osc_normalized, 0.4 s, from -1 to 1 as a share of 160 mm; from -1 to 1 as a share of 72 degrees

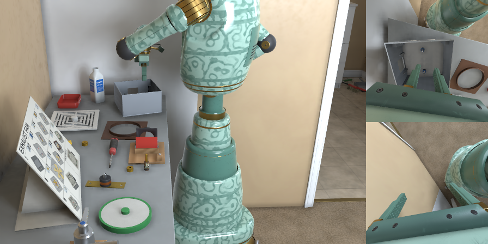R 12 -277 799, -29 -20 -94, -1 98 -21, 110. L 355 -28 946, 1 -1 -100, -38 92 -2, 33. Base. Camera -425 1743 1579, 28 -87 -41, -95 -32 2

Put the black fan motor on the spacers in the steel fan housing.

[0.000, 0.000, 0.000, 0.000, 0.000, 0.000, -1.00, 0.103, 0.592, 0.074, -0.004, 0.001, -0.178, 0.20, 0.000, 0.000, 0.000]
